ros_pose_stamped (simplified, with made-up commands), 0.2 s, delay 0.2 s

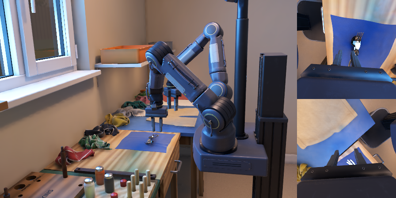R 335 -311 899, 0 0 -100, -77 64 0, 49. L 380 -81 841, 0 0 -100, 100 0 0, 27. Base. Camera 44 1354 1353, 25 -94 -23, -97 -25 -4
right_pose: {position: {x: 0.3353, y: -0.3113, z: 0.8994}, orientation: {x: 0.426, y: -0.905, z: -0.001, w: 0.002}}
right_gripper: {position: 0.0488}
left_pose: {position: {x: 0.3799, y: -0.0808, z: 0.8414}, orientation: {x: 0.707, y: 0.708, z: -0.002, w: 0.001}}
left_gripper: {position: 0.0271}
base: {forward: 0.0000, left: 0.0000, turn_left: 0.000}

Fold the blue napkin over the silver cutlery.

right_pose: {position: {x: 0.3356, y: -0.2639, z: 0.8708}, orientation: {x: 0.543, y: -0.840, z: 0.000, w: -0.001}}
right_gripper: {position: 0.0398}
left_pose: {position: {x: 0.3623, y: -0.0550, z: 0.8416}, orientation: {x: 0.707, y: 0.708, z: -0.002, w: -0.001}}
base: {forward: -0.0002, left: 0.0002, turn_left: 0.000}
